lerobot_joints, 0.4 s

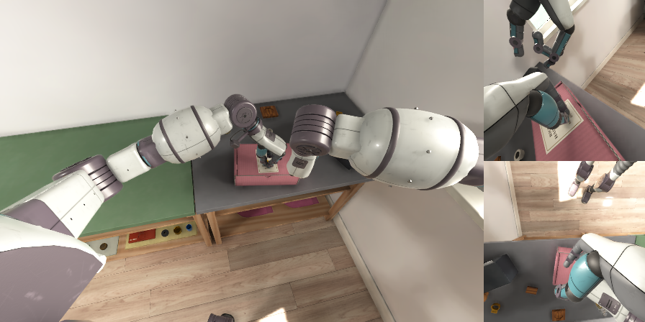R joints 82 39 -90 126 49 -87 -82, 576 -72 203, 86 -10 -49, -48 15 -87, 30, tips 21 23 153, 22 92 155, 8 54 93. L joints 49 36 -52 104 70 -70 -35, 587 38 91, 4 4 -100, -10 99 4, 0, tips 18 -49 153, 26 -62 155, 9 -55 85. Torso joints 559. Base. Camera 113 19 711, 59 15 -79, 25 -97 0
{"right_j1.pos": 81.8, "right_j2.pos": 39.0, "right_j3.pos": -90.1, "right_j4.pos": 126.1, "right_j5.pos": 48.9, "right_j6.pos": -87.4, "right_j7.pos": -81.5, "right_grip.pos": 25, "right_thumb_x.pos": 21.3, "right_thumb_y.pos": 22.8, "right_thumb_z.pos": 153.5, "right_index_x.pos": 22.1, "right_index_y.pos": 92.5, "right_index_z.pos": 155.1, "right_middle_x.pos": 8.0, "right_middle_y.pos": 53.9, "right_middle_z.pos": 93.2, "left_j1.pos": 49.2, "left_j2.pos": 35.7, "left_j3.pos": -52.1, "left_j4.pos": 103.9, "left_j5.pos": 70.2, "left_j6.pos": -70.4, "left_j7.pos": -35.4, "left_grip.pos": 0, "left_thumb_x.pos": 18.3, "left_thumb_y.pos": -49.0, "left_thumb_z.pos": 153.2, "left_index_x.pos": 25.9, "left_index_y.pos": -62.5, "left_index_z.pos": 154.6, "left_middle_x.pos": 8.6, "left_middle_y.pos": -54.7, "left_middle_z.pos": 85.4, "t1.pos": 558.7, "forward.pos": 0.0, "left.pos": 0.0, "turn_left.pos": 0.0}

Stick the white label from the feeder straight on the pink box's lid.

{"right_j1.pos": 81.7, "right_j2.pos": 39.0, "right_j3.pos": -90.2, "right_j4.pos": 126.1, "right_j5.pos": 48.8, "right_j6.pos": -87.4, "right_j7.pos": -81.6, "right_grip.pos": 25, "right_thumb_x.pos": 21.4, "right_thumb_y.pos": 22.5, "right_thumb_z.pos": 153.5, "right_index_x.pos": 22.1, "right_index_y.pos": 92.0, "right_index_z.pos": 155.0, "right_middle_x.pos": 8.0, "right_middle_y.pos": 53.9, "right_middle_z.pos": 93.3, "left_j1.pos": 49.4, "left_j2.pos": 35.8, "left_j3.pos": -52.0, "left_j4.pos": 104.2, "left_j5.pos": 70.5, "left_j6.pos": -70.8, "left_j7.pos": -35.1, "left_grip.pos": 0, "left_thumb_x.pos": 21.4, "left_thumb_y.pos": -53.7, "left_thumb_z.pos": 152.2, "left_index_x.pos": 25.1, "left_index_y.pos": -61.0, "left_index_z.pos": 154.5, "left_middle_x.pos": 8.6, "left_middle_y.pos": -54.4, "left_middle_z.pos": 89.1, "t1.pos": 558.3, "forward.pos": 0.1, "left.pos": 0.0, "turn_left.pos": 0.0}
